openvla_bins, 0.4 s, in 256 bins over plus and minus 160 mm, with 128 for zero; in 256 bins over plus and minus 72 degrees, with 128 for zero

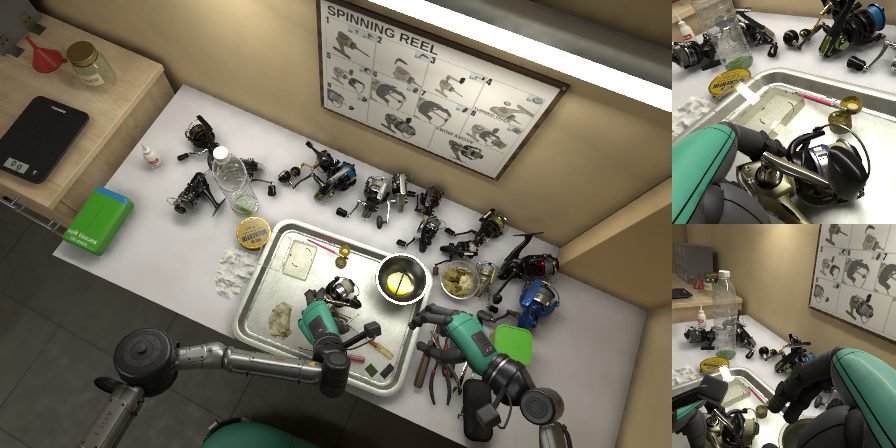R 154 202 794, -63 16 76, -20 -98 5, 24, tips 15 27 124, 24 66 125, 6 66 125, -10 40 66, -21 39 60. L -7 200 996, 25 9 97, 61 76 -22, 83, tips 14 0 125, 24 -99 126, 6 -96 125, -10 -42 56, -22 -42 51. Base. Camera 1039, 0 -36 -93

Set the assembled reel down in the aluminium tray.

128 128 128 128 128 128 62 128 128 128 128 128 128 128 128 128 128 128 128 128 128 128 128 130 135 128 128 128 181 128 128 128 128 128 128 128 128 128 128 128 128 128 128 128 128 128 128
